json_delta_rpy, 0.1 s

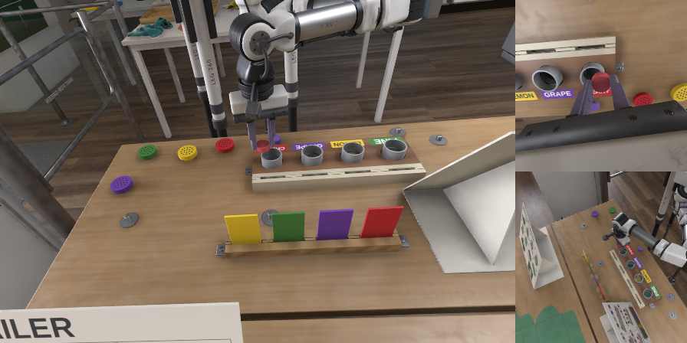R 574 -154 100, 0 0 -100, -24 -97 0, 29. Base. Camera 1045 -323 478, -70 22 -68, 38 92 -9

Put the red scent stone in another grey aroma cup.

{"arm": {"position": {"x": -0.1, "y": 4.0, "z": -5.4}, "grip": 0.00}}
